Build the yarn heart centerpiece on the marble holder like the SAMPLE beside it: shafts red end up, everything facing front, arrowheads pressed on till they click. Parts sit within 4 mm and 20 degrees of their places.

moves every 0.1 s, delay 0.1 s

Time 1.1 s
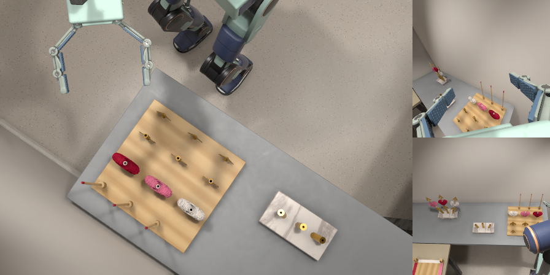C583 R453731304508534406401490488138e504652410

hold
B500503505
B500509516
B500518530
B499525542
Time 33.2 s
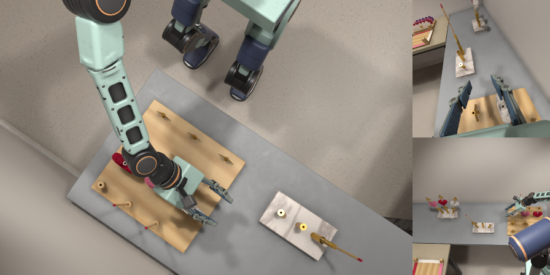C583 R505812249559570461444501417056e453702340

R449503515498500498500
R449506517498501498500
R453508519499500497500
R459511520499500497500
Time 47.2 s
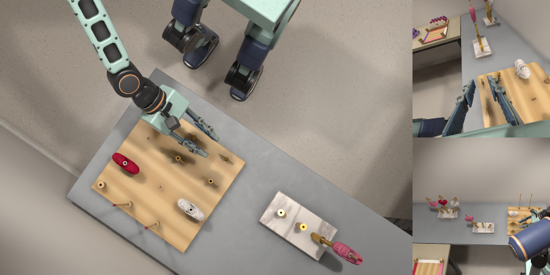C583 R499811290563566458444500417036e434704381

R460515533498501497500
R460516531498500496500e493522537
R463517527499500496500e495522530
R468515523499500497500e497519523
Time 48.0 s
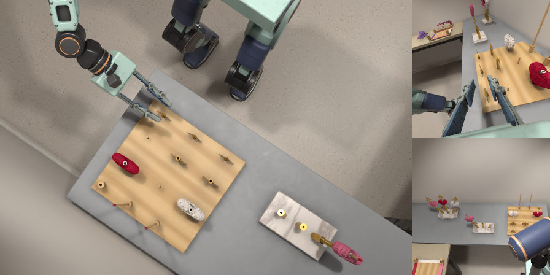C583 R470822312568557453443500418036e429720407

hold
R499501500
R500500500
hold
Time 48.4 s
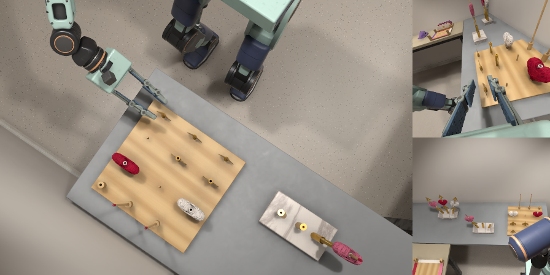C583 R467824313568556453443501418036e429721408

hold
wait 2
R503508498
R505516496
R507523494
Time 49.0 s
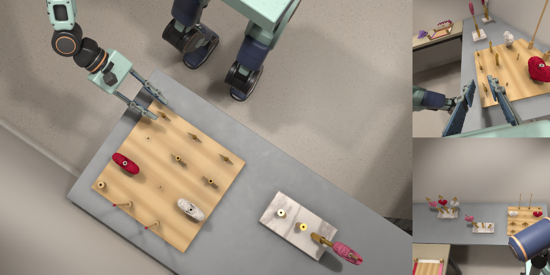C583 R468826313568556454443501418036e429722408

R507526494
R506525496
R504520498e497520498
R502513499e499513502
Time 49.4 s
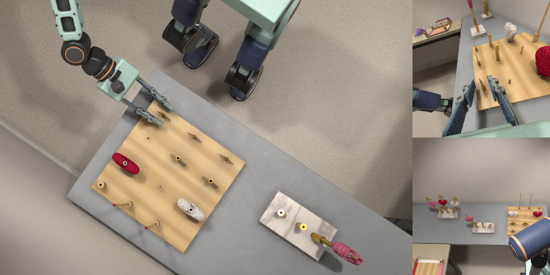C583 R471836311569556454443501418036e427730404

R501508499e499508499
Re500501500
R500501500
hold
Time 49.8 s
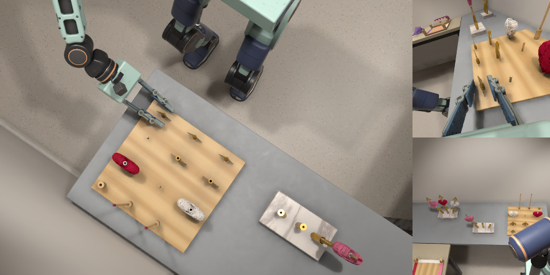C583 R472840310568556454443501418036e426735404

R500499500499500500500
R500500500
R500500500500500500464
hold
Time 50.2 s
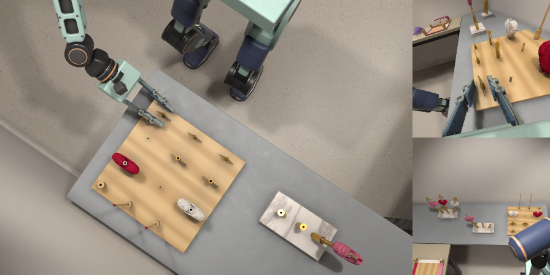C583 R472839310568556453443500418036e426735404

hold
hold
hold
hold
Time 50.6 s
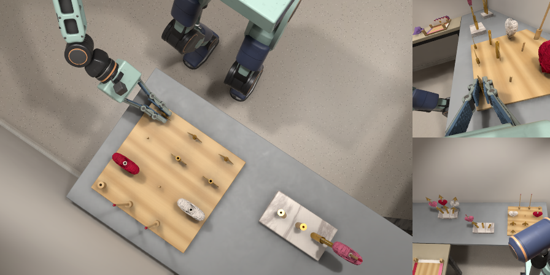C583 R472839310568556453443500418011e426735404

hold
hold
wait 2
R500490500
R501479499
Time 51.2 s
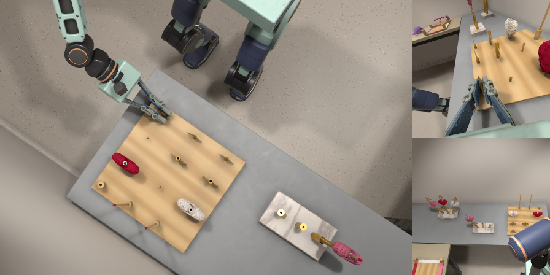C583 R472839310568556453443500418011e426735404

R504469497
R509463493500500500500
R520465483501500501500
R531472474501500502500
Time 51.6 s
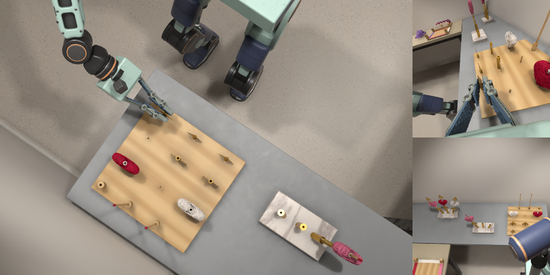C583 R474825308567557453443500418011e428724405

R537477469502499503500
R539478468502500503500
R540479468502500503500
R540479468501500503500e509479464
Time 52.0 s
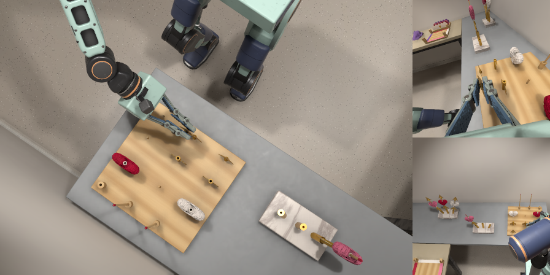C583 R490815295565562456444501417011e431712391

R540478468501500502500e511480463
R538479469502500502500e516479462
R540478468502500503500
R539478468501500503500
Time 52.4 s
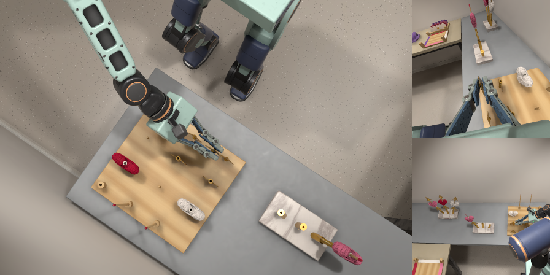C583 R508806282563566459444501417011e437702374

R540478468501500503500
R540478468502500503500
R539479468502500503500
R540478468501499503500
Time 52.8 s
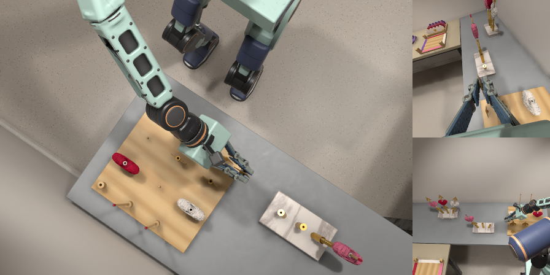C583 R525796268559571461444501417011e450690357

R539478468501500503500
R538478469502500503500
R539478469502500503500e543486476
R539479469502500503500e543490479
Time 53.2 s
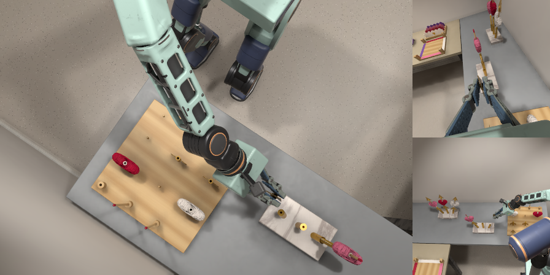C583 R542787254556574464445501417011e470681344

R538479469501500503500e544492480
R538478469501500503500
R535480472501501502500
R530483476501501502500
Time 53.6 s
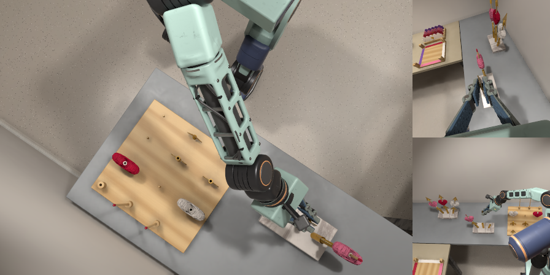C583 R559778240553578467445501416011e489677334

R524486480501500502500
R519489484
R513494489500500501500
R507496494
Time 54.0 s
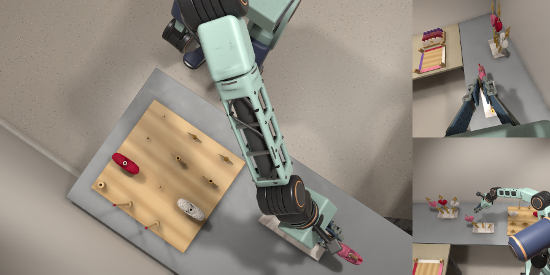C583 R569772232551580468445501416011e502678329

R503498498
hold
hold
hold
hold
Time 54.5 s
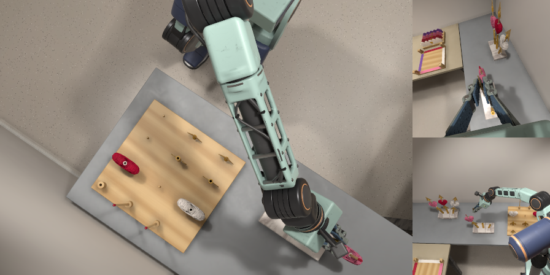C583 R570772231551580468445501416011e504679328

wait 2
R508503495
R517507489
R526511483
R532512480
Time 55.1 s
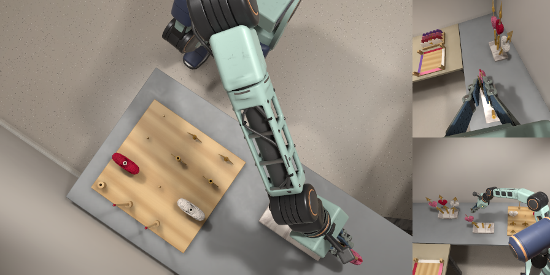C583 R575774228551580468445501416011e506681326

R531512480500501501500
R528511482
R521509487
R513508492
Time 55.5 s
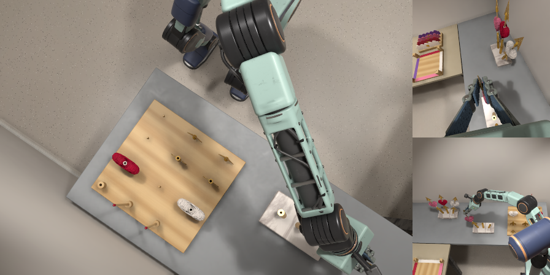C583 R588779220550581469445501416011e517690318

R505506496
R501505499
R499504501
R498505501
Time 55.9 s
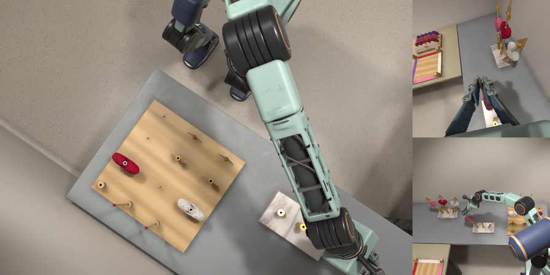C583 R590782219550581468445501417011e520693316

R498505501
R499505501
R499503501
R499502500
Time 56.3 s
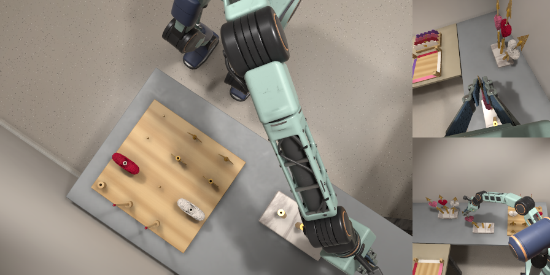C583 R590784219550581468445501417011e519694316

R499502500
hold
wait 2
R500502500
R499504501
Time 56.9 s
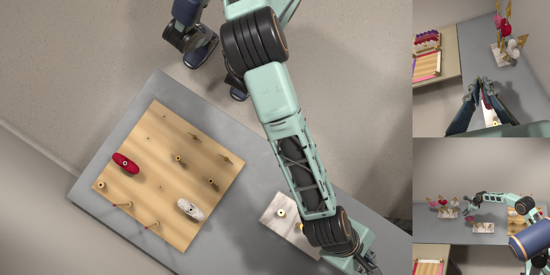C583 R589784219550581468445501417011e519694316

R498506501
R498507501
R499507501
R498509502e495504498
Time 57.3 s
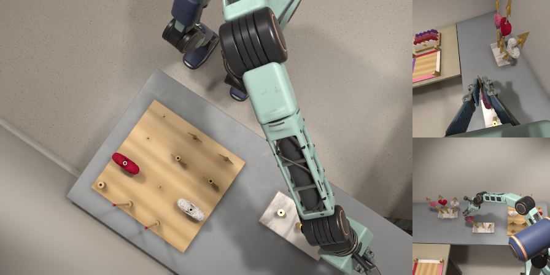C583 R589785220550580468445501417011e518694315

R497510502
R497512502
R497513502
R497512502
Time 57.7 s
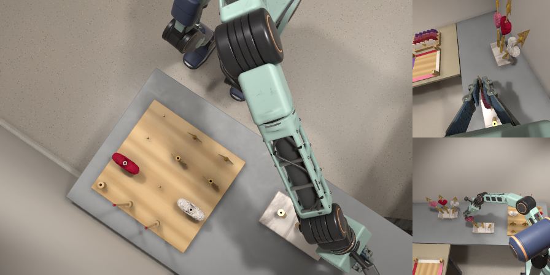C583 R589787220550580467445500417011e517695315

R496515503
R496517503
R496518503
R496516503
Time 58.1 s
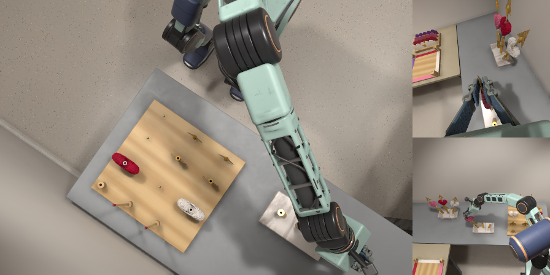C583 R588787220551579466445500417011e516695315

hold
R500501499501500501500
hold
R501502500
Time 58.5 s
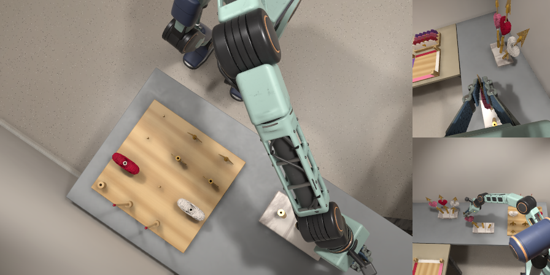C583 R588788220550580467445500417010e516695315

hold
hold
hold
R500502501501500501523
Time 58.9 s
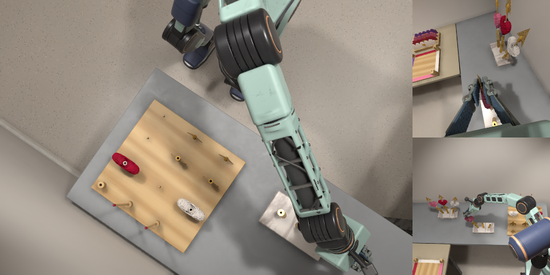C583 R588788220550580467445500417010e516695315

hold
hold
hold
hold
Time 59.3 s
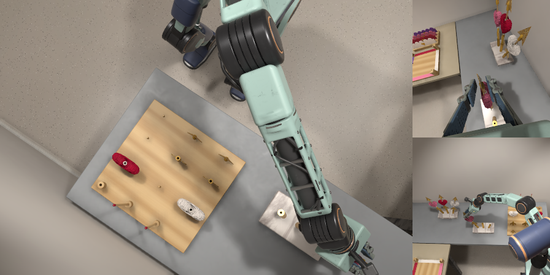C583 R588788220549581468445500417034e517695315

hold
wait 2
R495492503
R489484507
R479477512
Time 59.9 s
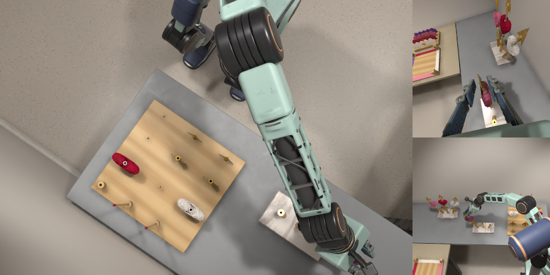C583 R587786221550581467445500417034e516694316

R470477516
R460487518500500499500
R454500519499501498500
R450509518499501498500
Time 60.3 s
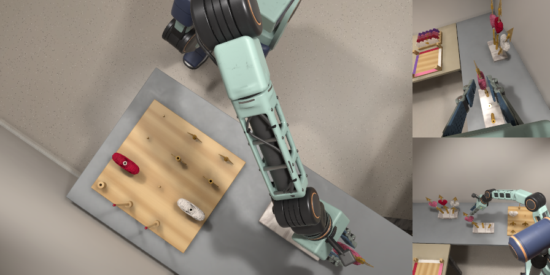C583 R573779228550580466444500417034e507684323

R451512518499501498500
R451513518499502498500e456500515
R450513519499502498500
R449513518499501498500
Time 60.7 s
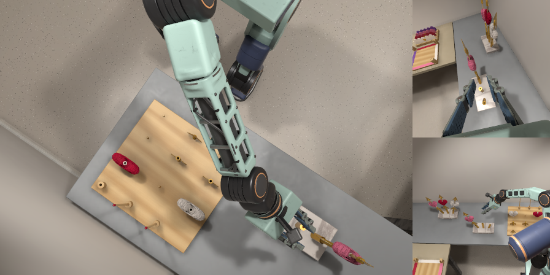C583 R551783236551577463441500419034e489681330

R451513517499501498500
R450514518499502498500
R450513519499502497500
R451513518
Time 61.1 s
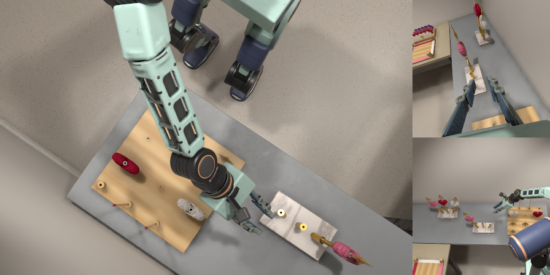C583 R529789244553575459439500421034e471684339

R451514518499501498500
R450514518499502498500e464516526
R449513519499502498500
R450513518499502498500
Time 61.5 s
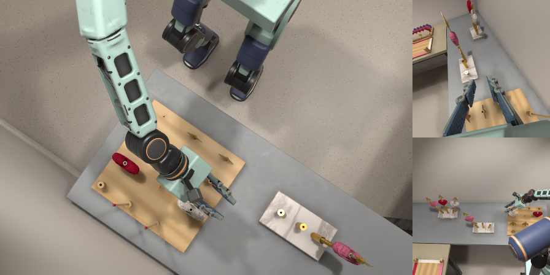C583 R507794251554572457437501422034e456689349

R451513518499502498500
R450513518499502498500
R450513518499502498500
R450513518499502498500
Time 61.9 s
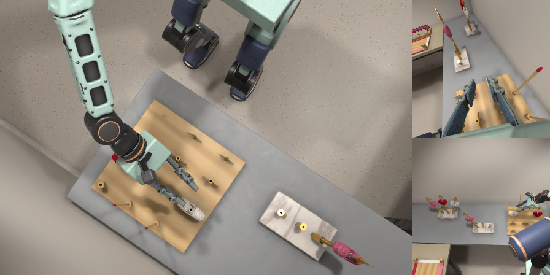C583 R486800259555569453435501424034e444696361

R450513518499502498500e481520524
R450513518499502498500e482522523
R450513518499502498500
R451514514499502498500
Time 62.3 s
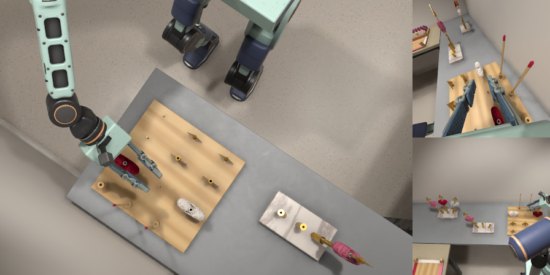C583 R464805267556566450433502426034e436705371

R452515509499502498500
R458517499499502498500
R464518490499502499500
R475516484499501499500
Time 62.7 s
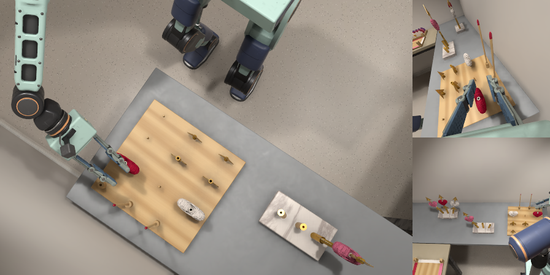C583 R444812269557563448431503428034e431716374

R483513484499501500500
R490509488499501500500
R494505492
R498502496500501500500
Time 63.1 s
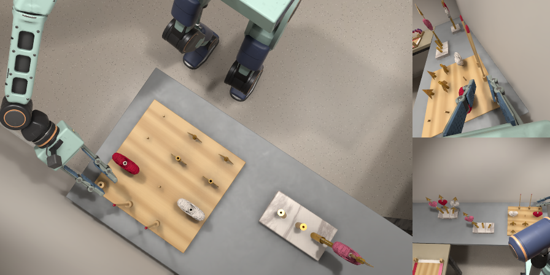C583 R437818263558562446430503428034e430726368

hold
hold
hold
hold
hold
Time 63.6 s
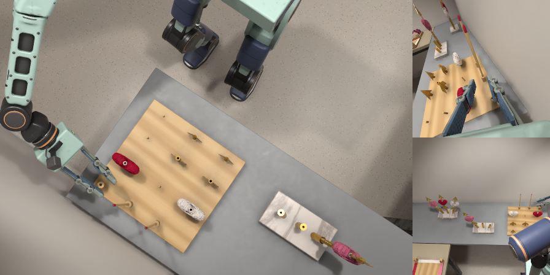C583 R437818262557562446430503429034e430726367

hold
R505504494
R512508487e501507493
R518512481e502510489
R521513479
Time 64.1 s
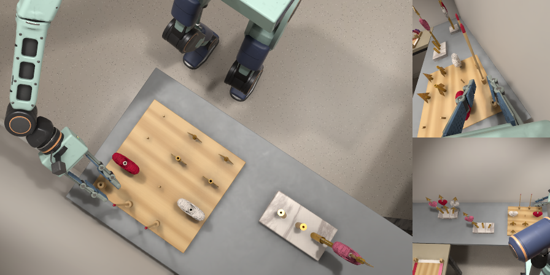C583 R440820259557562446430503429034e430728366

R519513480499500501500
R515510485
R510507490
R506504494
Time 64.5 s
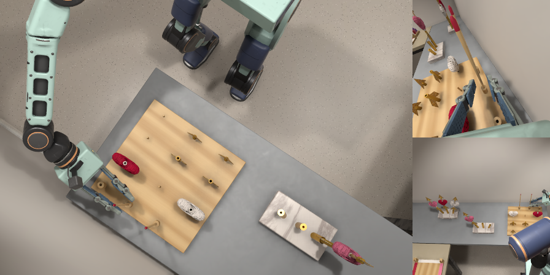C583 R448825251557562446430502429034e432732360

R503502497
hold
hold
R500500500500500500466
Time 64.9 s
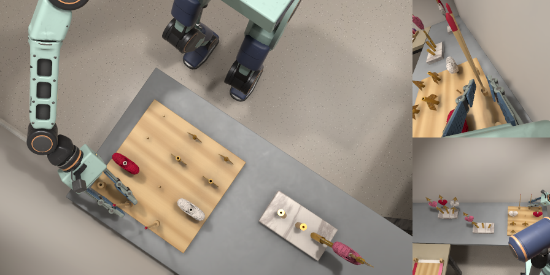C583 R449826250557562446430502429034e432732358

hold
hold
hold
hold
